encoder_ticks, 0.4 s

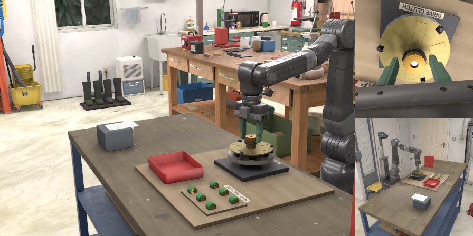R joints -12 14 85 0 81 170, 467 22 1208, 0 0 -100, -39 92 0, 56. Torso joints 527. Base. Camera 1196 1336 1705, -32 -91 -27, -94 34 -3
1908,2203,3018,2049,2969,3977,56,527,0,0,2048

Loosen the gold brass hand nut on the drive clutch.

1909,2204,3018,2050,2969,3976,0,527,0,0,2048
